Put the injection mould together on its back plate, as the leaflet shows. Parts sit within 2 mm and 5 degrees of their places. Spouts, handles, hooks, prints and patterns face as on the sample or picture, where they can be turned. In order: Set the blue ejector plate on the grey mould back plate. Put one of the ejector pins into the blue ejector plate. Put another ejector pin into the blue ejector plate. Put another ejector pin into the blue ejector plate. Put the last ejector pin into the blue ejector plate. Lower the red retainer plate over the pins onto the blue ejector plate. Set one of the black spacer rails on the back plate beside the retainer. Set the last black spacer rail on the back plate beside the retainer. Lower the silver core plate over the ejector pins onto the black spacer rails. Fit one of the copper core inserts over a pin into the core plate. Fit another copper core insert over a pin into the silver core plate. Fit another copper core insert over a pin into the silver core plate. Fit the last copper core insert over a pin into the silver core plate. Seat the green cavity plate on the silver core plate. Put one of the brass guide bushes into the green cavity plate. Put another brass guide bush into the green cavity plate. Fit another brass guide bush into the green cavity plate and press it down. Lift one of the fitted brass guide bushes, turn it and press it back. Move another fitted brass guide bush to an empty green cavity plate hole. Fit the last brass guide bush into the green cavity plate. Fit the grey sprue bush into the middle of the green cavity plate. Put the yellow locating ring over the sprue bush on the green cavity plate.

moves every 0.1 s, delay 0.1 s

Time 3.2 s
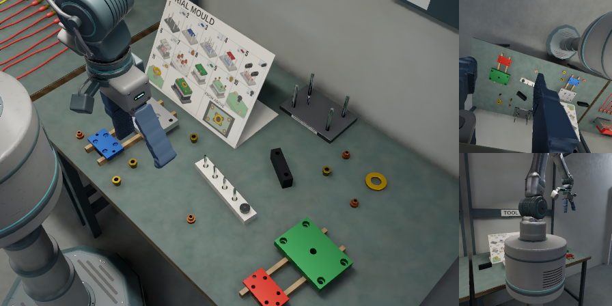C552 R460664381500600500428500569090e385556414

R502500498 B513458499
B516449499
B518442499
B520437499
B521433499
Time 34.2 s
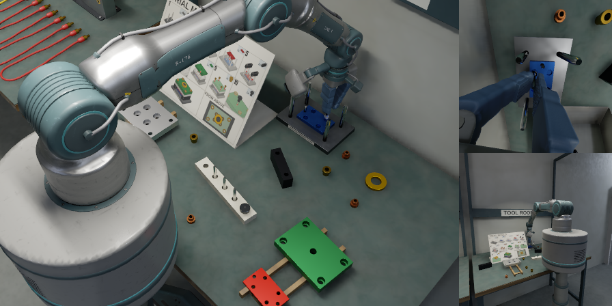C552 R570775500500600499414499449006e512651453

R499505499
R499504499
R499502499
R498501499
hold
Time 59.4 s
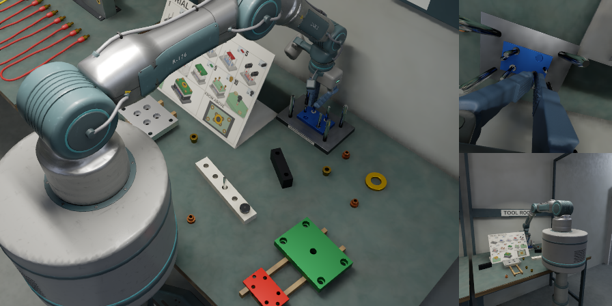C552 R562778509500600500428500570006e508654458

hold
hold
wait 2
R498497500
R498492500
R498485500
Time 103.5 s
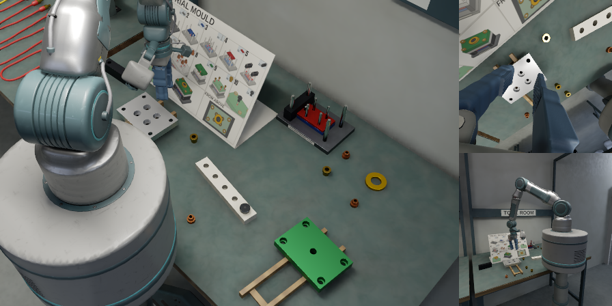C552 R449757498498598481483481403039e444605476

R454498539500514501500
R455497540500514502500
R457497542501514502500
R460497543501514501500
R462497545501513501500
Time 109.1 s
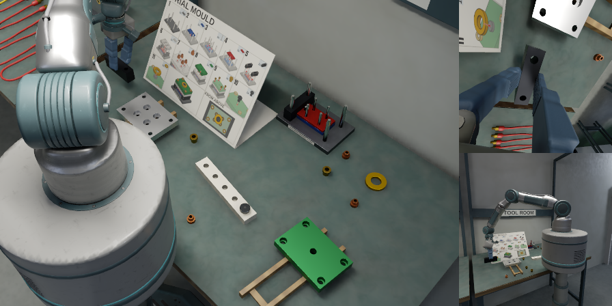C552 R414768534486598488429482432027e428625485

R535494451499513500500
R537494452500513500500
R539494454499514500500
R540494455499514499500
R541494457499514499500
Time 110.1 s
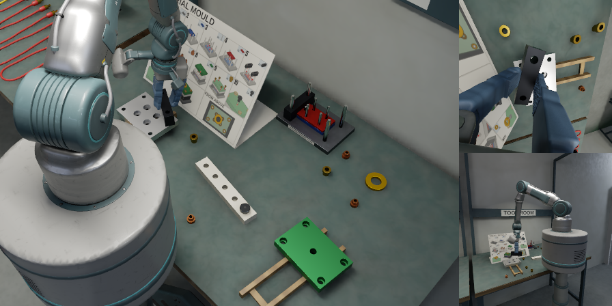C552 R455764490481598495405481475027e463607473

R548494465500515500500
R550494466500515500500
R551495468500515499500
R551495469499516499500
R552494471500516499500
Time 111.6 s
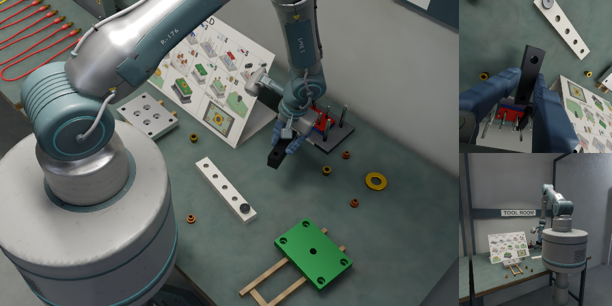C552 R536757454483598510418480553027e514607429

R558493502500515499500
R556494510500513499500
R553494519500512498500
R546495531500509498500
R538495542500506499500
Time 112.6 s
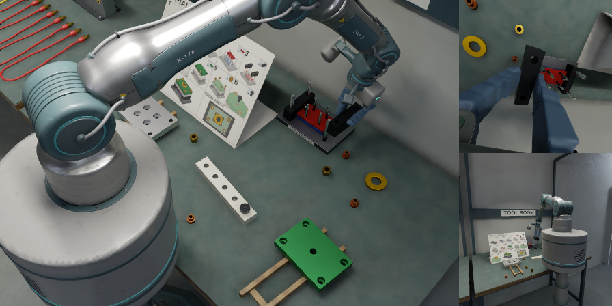C552 R574755483486598513433481571027e519631439

R493498521500497499500
R496498509
R497497503501499500500
R499498500
hold
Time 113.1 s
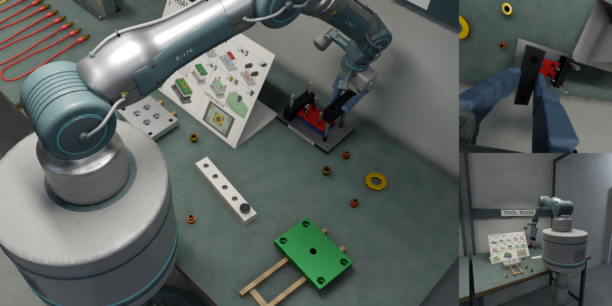C552 R573755491486598513430481569027e517633442

hold
R498498501
R498500502
R498502503499499500500
R498503502
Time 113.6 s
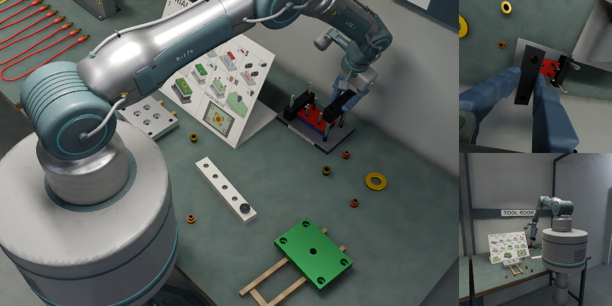C552 R573756492486598513430481568027e517635442

R498505501
R499506500
R499508500
R499511499
R498515500
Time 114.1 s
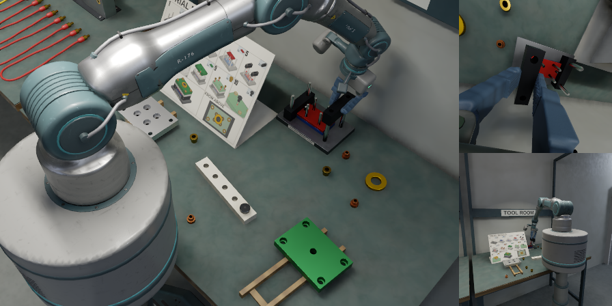C552 R573761492486598512429481568027e518639443

R498516500
R498515500
R498515500
R498515500
R498515500
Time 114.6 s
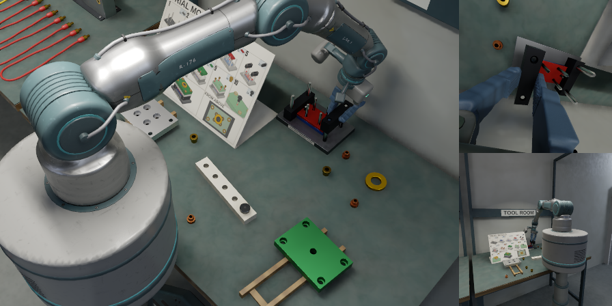C552 R573770492486598512430481568027e519647443

R498515500
R498515500
R498514500
R498512500
R498508500
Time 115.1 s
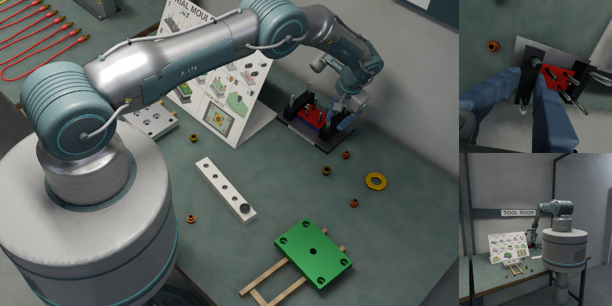C552 R573778492486598512430481568027e519655444

R498504500
R498501500
hold
hold
hold
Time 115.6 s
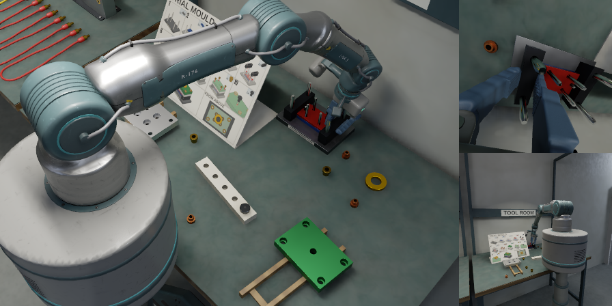C552 R573780492486598513430481568027e519656444

R498499500500500500510
R498499500500500500503
hold
hold
hold
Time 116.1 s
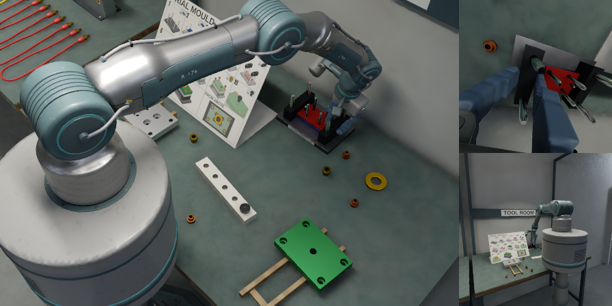C552 R573780493486598513430481568030e519657444

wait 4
R498498500
R497498500
hold
hold
hold
R498491500
R498482500
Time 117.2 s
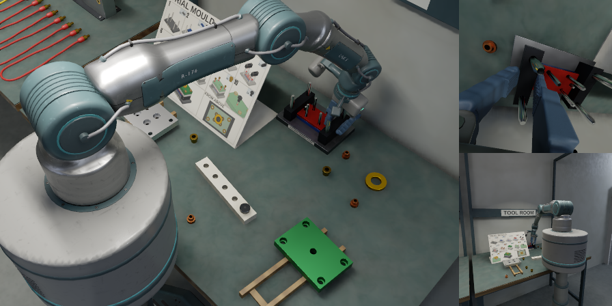C552 R572780492486598512430481568030e519656444

R498466500
R497457498500501500500
R495455496500504500500
R491465493500508502500
R485478488500512503500
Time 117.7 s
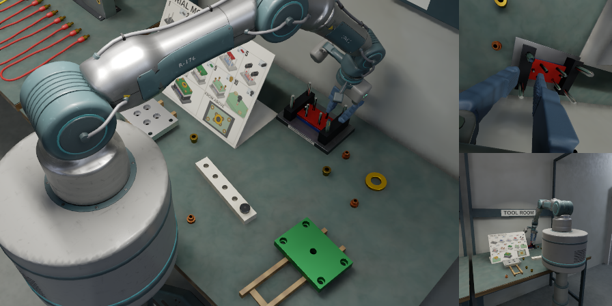C552 R571763492487598513432481571030e518637443

R481490484500516503500
R477497481499518503500
R475500480499519503500
R474500481499519503500
R473500481498520503500
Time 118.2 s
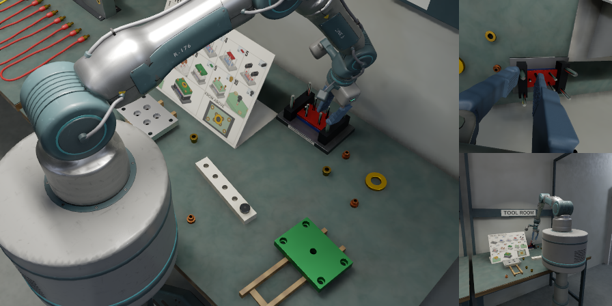C552 R561760483486598517457479588030e516624439

R473501482498520502500
R472501482497520502500
R473501483497519501500
R472500484497519501500
R472501484497519500500
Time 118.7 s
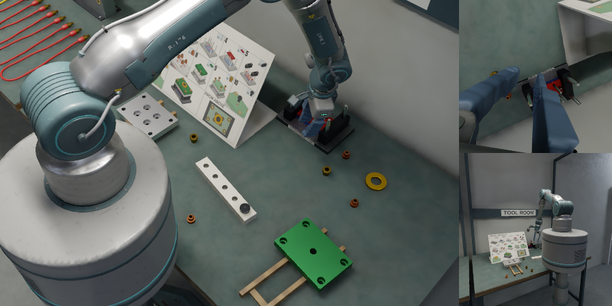C552 R548761474490598517490482598030e513614437

R472501485497519499500
R471502486496519499500
R470501487496519498500
R469501488496519498500
R469501489496519497500
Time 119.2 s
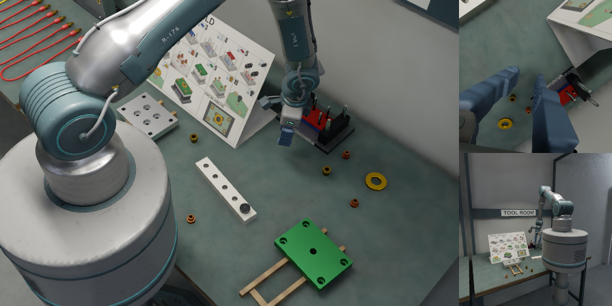C552 R533762466498599514527487596030e508608440

R468502491495519495500
R467502493495518494500
R465502497495517492500
R463503499496516490500
R458504503496515488500
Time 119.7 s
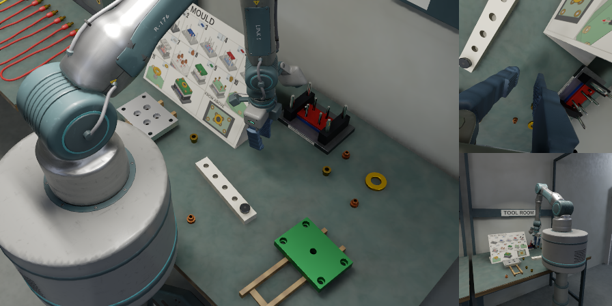C552 R517763465513599504554489584030e497605450

R455503507497513486500
R451503511498510484500
R448503513500506483500
R445503511501502483500
R444503508502499483500
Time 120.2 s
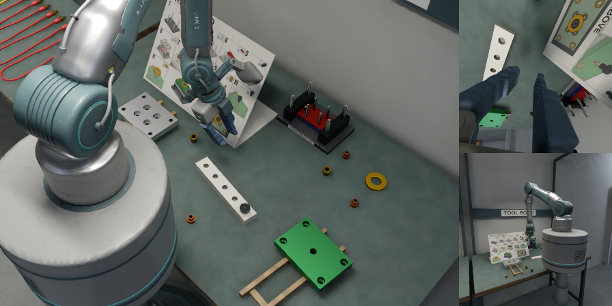C552 R493764470540592499561474575030e467610473

R445503503503496483500
R446502499504494483500
R451501497505492483500
R456500497507491484500
R462501498509491486500
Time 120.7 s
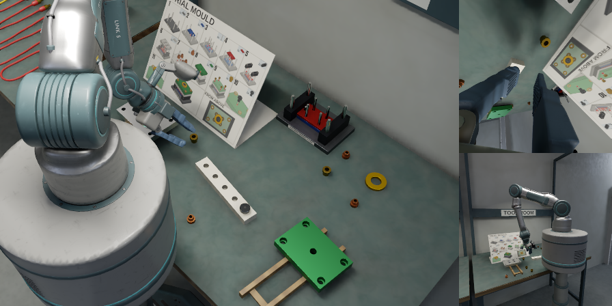C552 R469765471563577510544454577030e422625484

R466500501510491487500
R469500505512491488500
R470499509514491489500
R472499511516492491500
R472499514518493493500
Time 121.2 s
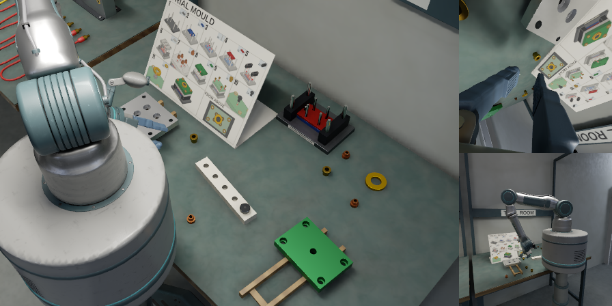C552 R451765474575555538518429568030e388641478

R474499516518494495500
R474499517519495497500
R474499517519496498500
R474499517520496499500
R475498518520497500500
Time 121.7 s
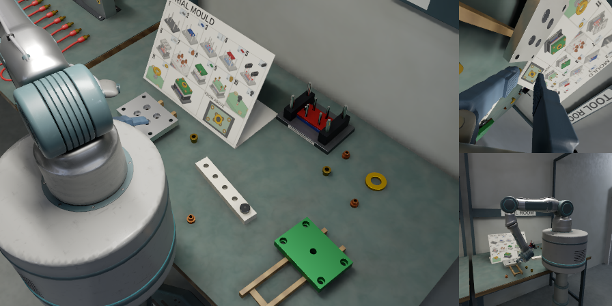C552 R439765482574536557509411545030e372654468

R477498518519498502500
R480500516517499502500
R483502513515499502500
R488506508511499502500
R493509505507499501500
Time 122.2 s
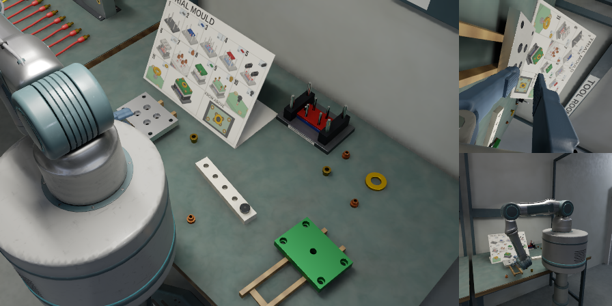C552 R428767491571518568511402515030e367663464

R497510502
R499510500501500500500
R500507499
R501504498
hold
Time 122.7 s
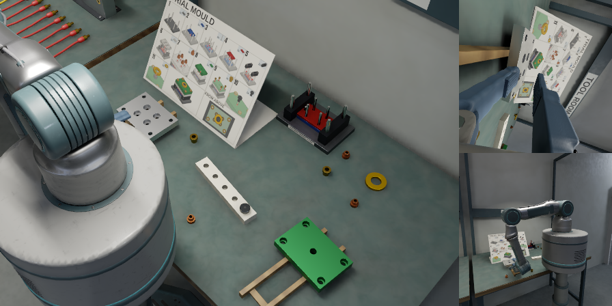C552 R427771492571516568511401512030e367669463

R500500499
hold
R500499499
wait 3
R502499499
hold
hold
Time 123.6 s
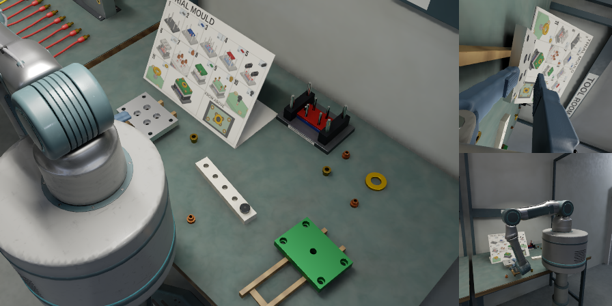C552 R428771492571517568511401512030e367669463

hold
R501503499
R501508499
R502513500500500501500
R502516501
R504514503
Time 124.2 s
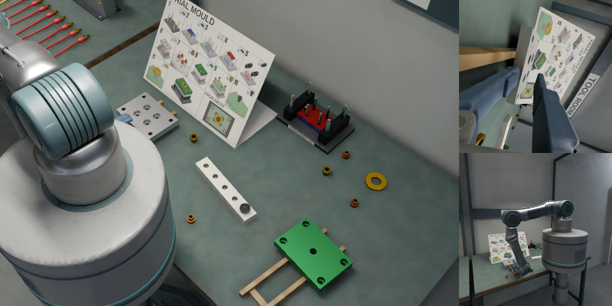C552 R428776492571517568512401512030e368673463

R507510505
R509504507
R511501508
R511499509500500500500
R511499509
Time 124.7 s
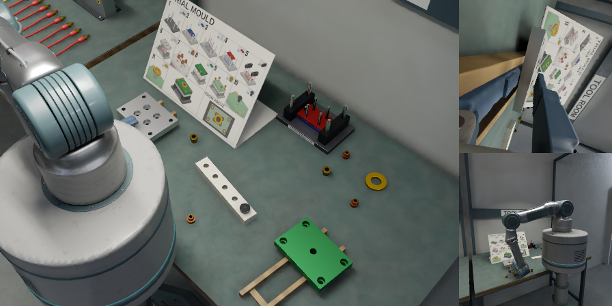C552 R433780496571518568512402513030e374676468

R508498507
R505499504
R502499501
hold
hold
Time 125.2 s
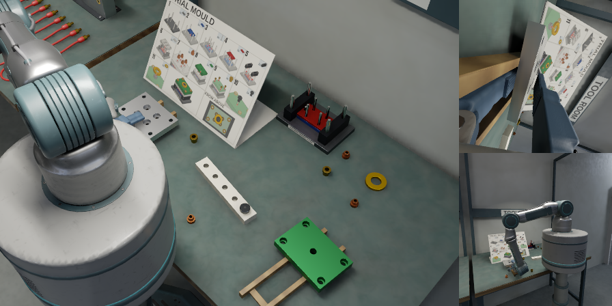C552 R435779499571518568512402513030e378676470

R500497499500500500470
R500495499
R500494499
R500494499
hold
hold
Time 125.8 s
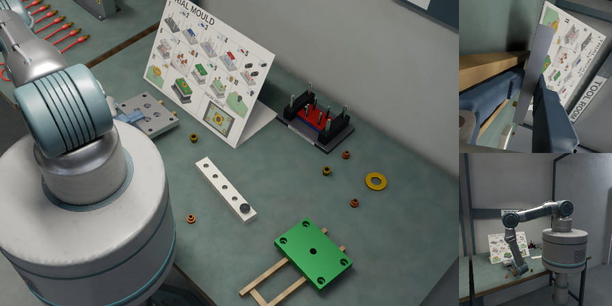C552 R435778499571517568512402513019e378674470

hold
R499496498501500499500
R499494498502500498500
R499491497504500496500
R498487497506500494500
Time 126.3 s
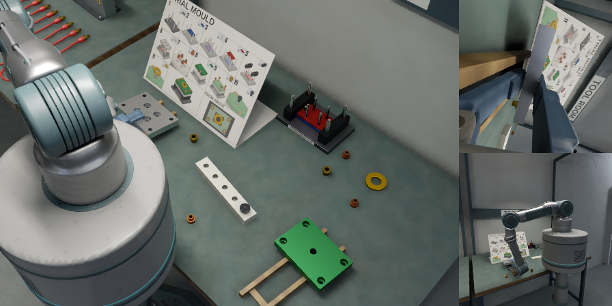C552 R435777499572515568510401511019e377675470

R499486496507500493500
R502483494508501492500
R511480488506503494500
R519477482504506496500
R528474477502509497500
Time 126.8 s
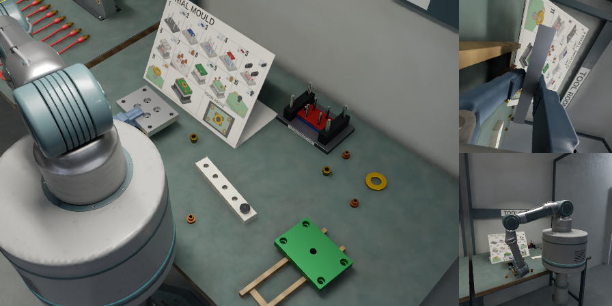C552 R438769494575502566501400502019e377676469

R533473474502511498500
R536472472502511498500
R537472472501511499500
R538473472501512499500
R539474474501512499500
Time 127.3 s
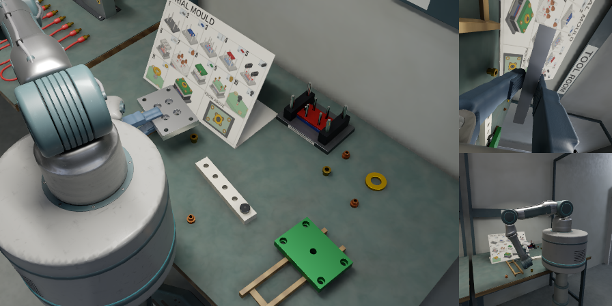C552 R456757482586502551501400501019e385667476

R540475475501512498500
R540475476501512498500
R541477478501512498500
R543479480501512498500
R545481482501512499500
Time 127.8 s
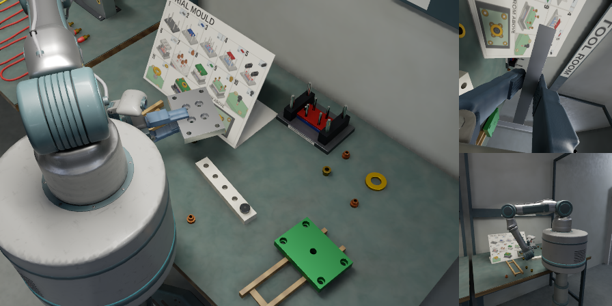C552 R477746471595501532500400501019e405659485

R546482484501512499500
R547484488501511498500
R548486490500509498500
R548489493500508499500
R548490495500507499500
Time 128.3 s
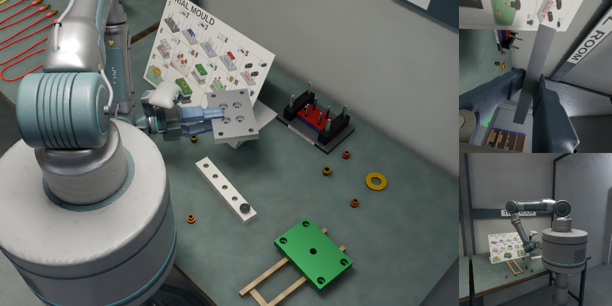C552 R504740466599501514501400501019e438651489

R549492498501505498500
R549494499501503498500
R550495501
R549495504
R549497505500498499500
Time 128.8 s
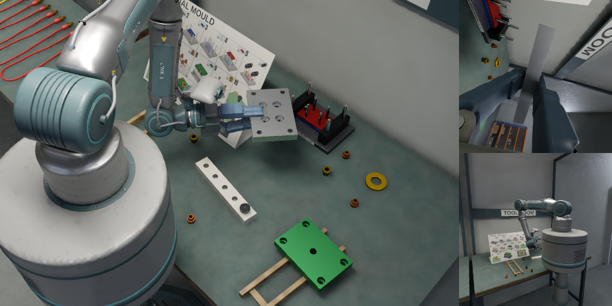C552 R526739466600501510501400500019e470647483

R549498507500496498500
R549499508500493498500
R549500510501491498500
R546502513501489499500
R542503515500487499500
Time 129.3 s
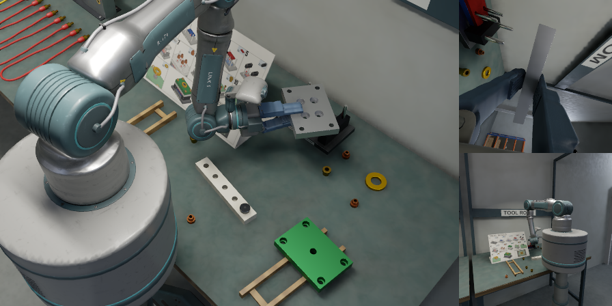C552 R553741472597501524501400500019e495646468

R534505518500485498500
R527506519500485498500
R519509522501485499500
R512509524501485499500
R504511525501484498500
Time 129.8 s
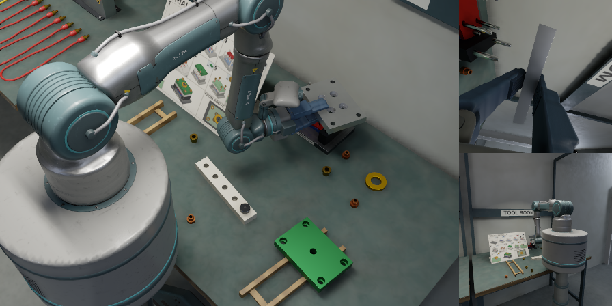C552 R564746480589501546501400500019e510650455

R499512526500484498500
R495514528500485499500
R492513529501486499500
R490512526501487499500
R490509521501489498500
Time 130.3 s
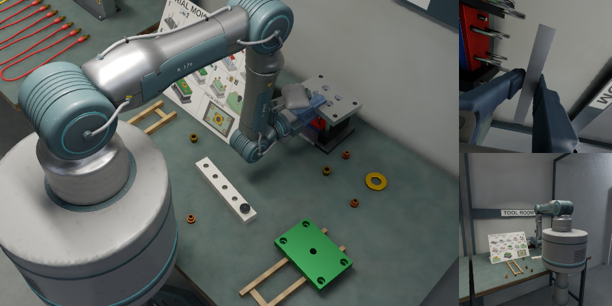C552 R561755494574502567501400501019e514658451

R493505515501493498500
R495502510501496499500
R496499506501497499500
hold
hold
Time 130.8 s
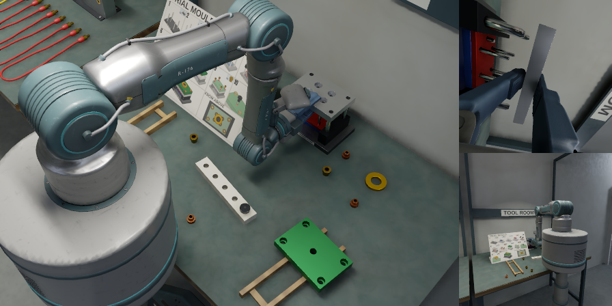C552 R560757497570501572501400501019e514661451

hold
R499497500
hold
R498497500
R498496501
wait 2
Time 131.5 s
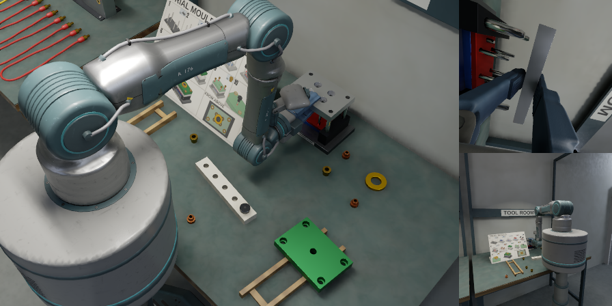C552 R559756498570501572501400501019e513661451

hold
R499498499
R499500499502500498500
R499502499
R500503499502500497500
R500503499
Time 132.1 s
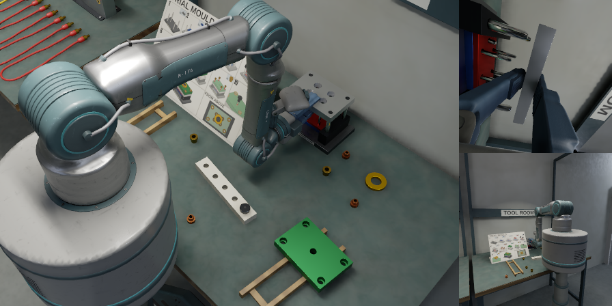C552 R560758498570499572499400500019e513664451

R499504499
R499504500
R499506500
R499509500
R499512500
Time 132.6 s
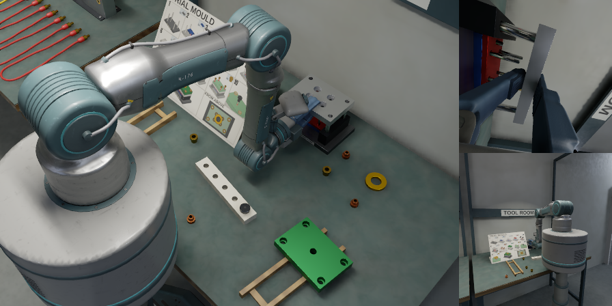C552 R560763498570498572499400499019e513669450

R499513500
R499514500
R499513499
R499511499
R499506499
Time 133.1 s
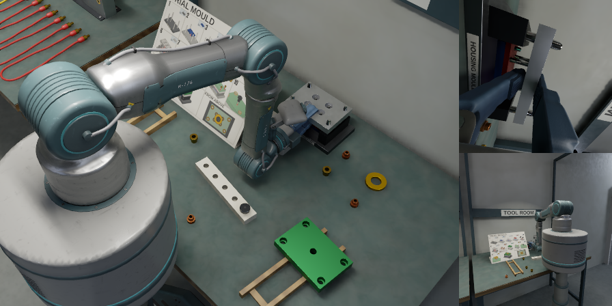C552 R560771498570498572498400499019e512677449

R499503500
hold
hold
hold
R499498499501500500510
R499498499501500500504
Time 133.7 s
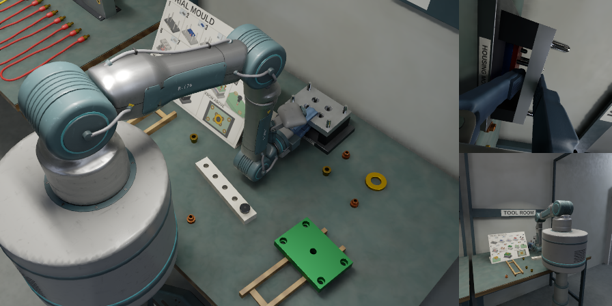C552 R560772498570499572499400499019e512678449

hold
hold
hold
hold
hold
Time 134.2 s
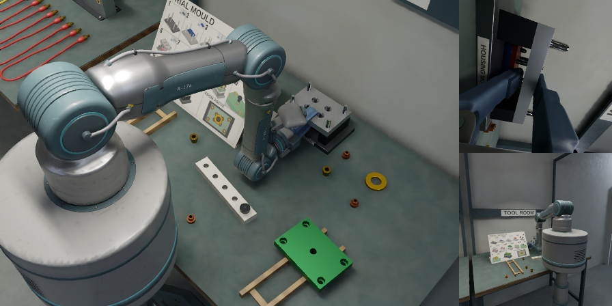C552 R560772498570498572499400499023e512679449

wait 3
R498499499
R497498497499501500500
R494498495
R489498490499500501500
R484499484498500501500
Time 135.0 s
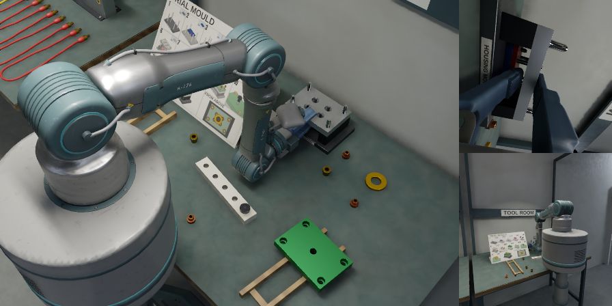C552 R558772496570499571499400500023e512678449

R483499480497501502500
R486500481494502502500
R494500483490503502500
R502501484485504502500
R507502485482504501500
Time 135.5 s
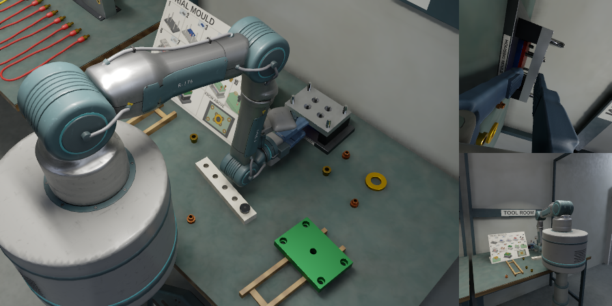C552 R553773487573512568503401514023e514671449

R509503485481504501500
R509503484481504502500
R509502484481504502500
R508502484481504502500
R508502484481503502500
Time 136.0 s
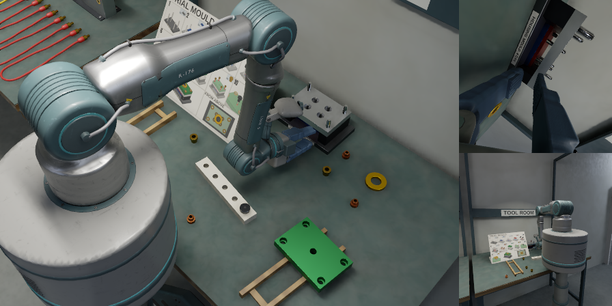C552 R558775479576534555507411545023e515658449

R507502483481503503500
R508502482481503504500
R508502483481502505500
R508502483480501505500
R508503482481501506500
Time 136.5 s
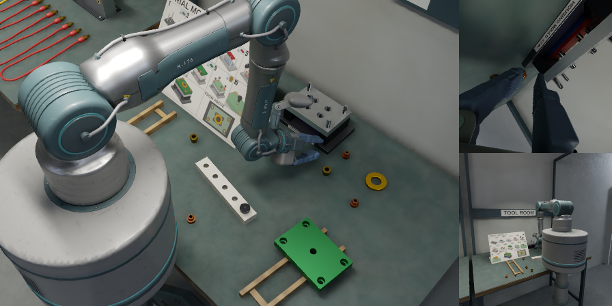C552 R563777469574557535514435574023e516646448

R508503481481501507500
R509502480482501508500
R509502479483500509500
R510502477484500511500
R511502476485500513500
